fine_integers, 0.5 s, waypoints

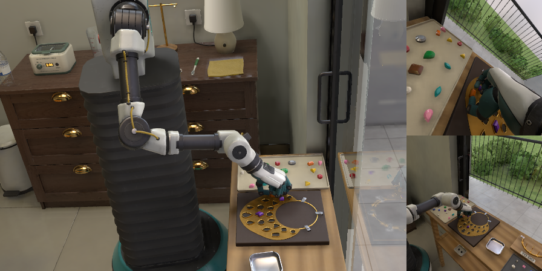R 388 -471 21, -1 0 -100, 97 -24 -1, 12, tips 18 28 107, 18 66 108, 6 44 69, -10 41 59, -22 40 54. Base. Camera 147 -1714 1086, 3 84 -54, 99 -10 -10
38832,-47112,2083,-24663,-19403,64,1209,1781,2776,10681,1801,6604,10772,621,4364,6874,-971,4115,5949,-2157,4009,5444,0,0,0

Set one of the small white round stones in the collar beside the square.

38438,-45398,3035,-24663,-19403,66,1118,1777,2851,10630,1803,6638,10773,621,4364,7374,-969,3968,6502,-2071,3871,5844,-11,-10,0
